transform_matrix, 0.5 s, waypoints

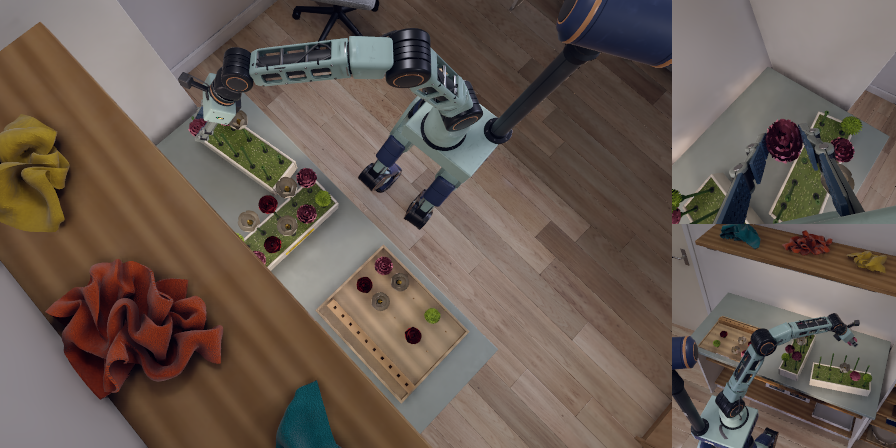R 561 -484 333, 43 -39 -82, -68 -73 -1, 48. Base. Camera 647 80 1260, -13 -12 -98, -66 75 0
matrix: 0.597 -0.678 0.428 0.561 -0.556 -0.735 -0.388 -0.484 0.578 -0.007 -0.816 0.333; gripper: 0.048
base: 0.000 0.000 0.000

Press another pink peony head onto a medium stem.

matrix: 0.428 -0.850 0.308 0.545 -0.694 -0.527 -0.490 -0.590 0.579 -0.004 -0.815 0.277; gripper: 0.046
